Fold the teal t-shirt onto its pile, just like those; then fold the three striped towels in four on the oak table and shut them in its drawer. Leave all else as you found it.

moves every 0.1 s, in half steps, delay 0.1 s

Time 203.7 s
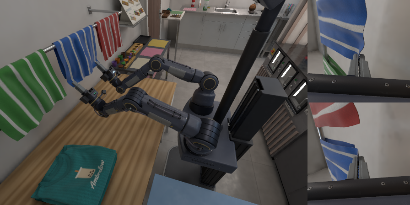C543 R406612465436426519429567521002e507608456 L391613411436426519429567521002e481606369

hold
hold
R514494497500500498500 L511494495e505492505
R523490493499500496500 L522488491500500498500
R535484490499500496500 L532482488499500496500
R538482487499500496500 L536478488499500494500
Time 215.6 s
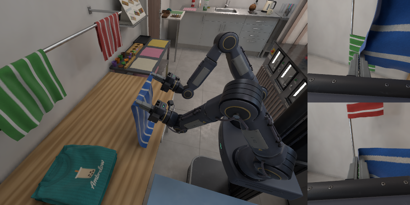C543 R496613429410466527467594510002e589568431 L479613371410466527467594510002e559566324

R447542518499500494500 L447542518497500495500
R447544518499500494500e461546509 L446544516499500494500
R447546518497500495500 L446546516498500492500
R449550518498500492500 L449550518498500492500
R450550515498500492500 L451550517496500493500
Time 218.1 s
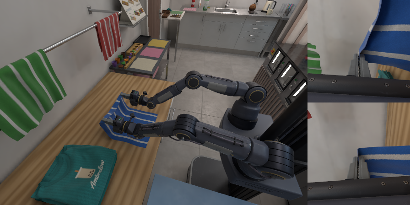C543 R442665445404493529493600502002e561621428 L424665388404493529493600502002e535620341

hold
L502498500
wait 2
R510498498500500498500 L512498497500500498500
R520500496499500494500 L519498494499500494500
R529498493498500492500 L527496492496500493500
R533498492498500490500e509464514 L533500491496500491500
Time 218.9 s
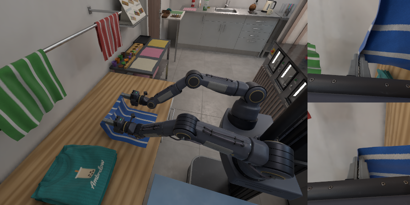C543 R443665445404495529495600501002e561618428 L426665387404495529495600502002e535617340

R535500490496500491500 L535502490496500491500
R539502491495500489500 L539500489497500488500
R541502489495498487500 L541500489497500486500
R545500490497500486500 L544502488495500487500e514454497
R547504489496500484500 L546504487495500485500e514456499
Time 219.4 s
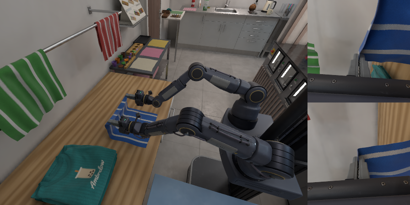C543 R452666443404504528504600498002e564607431 L435665385404504529504600499002e537606338

R549508489495500485500 L548506487495500485500e516458496
R551512488495500485500 L549512483495500485500
R552516486495500485500 L552516484495500485500
R554520486495500485500 L554520486495500485500
R554524486494500483500 L554524486494500483500
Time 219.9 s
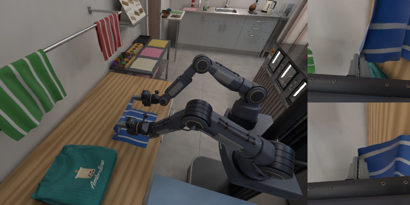C543 R463668441405517528516599495002e569596432 L446668382406517529516599495002e541595337

R554526486494500483500 L554528486494500483500
R554528486494500483500 L552528484494500483500
R550528487494500483500e509486504 L550528487494500483500
R550532487494500483500e509488504 L550530487496500482500
R548534487494500481500e507490503 L548534487494500483500
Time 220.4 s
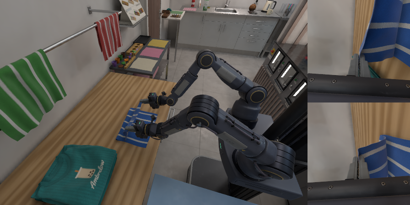C543 R478675437409533527532594490002e572589433 L461675378410533527532594490002e544588335

R548538485494500481500e504494499 L546538485494498481500
R544540486494500481500e502496498 L544540486494498481500
R542542488496500482500e498502498 L542542486494500483500
R539540489496500482500 L539542489494500483500
R537542490494500483500 L537542490494500483500
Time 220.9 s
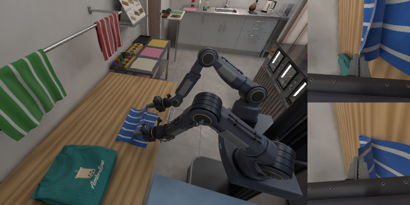C543 R489685435416548525546588486002e573588433 L472685376416548525546588486002e545586336

R533540491495500485500 L535540490494500483500
R531538491495500487500 L531538491495500487500
R527536492495500487500 L527536492497500486500
R523536495495500487500 L523536493497500488500
R521534493497500488500 L519532494495500489500e498512511
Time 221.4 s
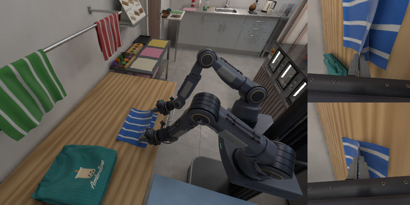C543 R497695432423560523557580483002e572589433 L480696374423560523557580483002e544588337

R519530494498500490500 L519532494496500491500e499514515
R515524495498500492500 L515524495498500492500
R512520497499500494500 L513520495498500492500
R507512496499500496500 L508512498
hold
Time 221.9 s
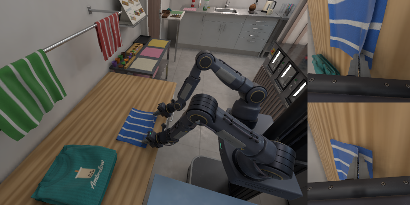C543 R501703431428566521563575481002e571592432 L484703372428566522564575481002e544591338

hold
hold
hold
R504496499500500500512 L506498499500500498512
R506492499 L507496496500500500500
R508492498 L507494496
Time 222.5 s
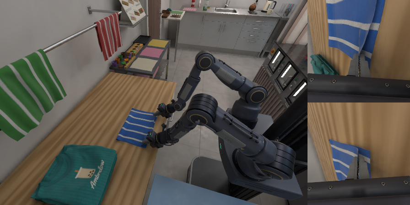C543 R502704431429567521564574481002e570592431 L484703372429567521564574481002e544591339

R506492499 L505494497
hold
R503496497 L502496500
R509494496500500502500 L508492498
R517486494 L517484494500500502500
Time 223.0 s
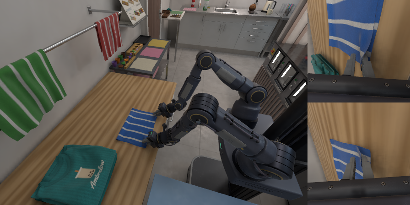C543 R503702431429567521564574481014e571590431 L485703372429567521564575481014e544590338

R523480493501500504500e510486508 L525480492501500504500
R526476490501500504500e512484508 L527478492501500504500
R525480492501500504500e510486506 L525480492501500504500
R521482493e509488502 L521482491
R513490495500500502500 L513490495
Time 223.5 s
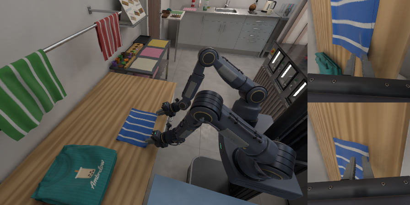C543 R509698429427564522562576482014e574587433 L491698370427565522562576482014e546586337

R505496497
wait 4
L502498498
hold
hold
L502500498
hold
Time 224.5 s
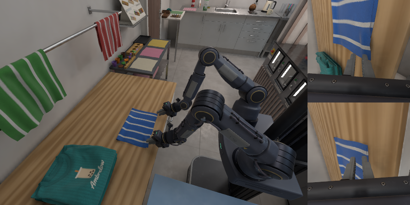C543 R509697429426564522561577482014e574586433 L492697370427564522562576482014e547584337

hold
R500486500500502502540 L498480500503504503540
R498472500501502504540 L497464503503508505540
R496464499503502505540 L493460504504512507540
R494468499504502507540 L491468506502514510540
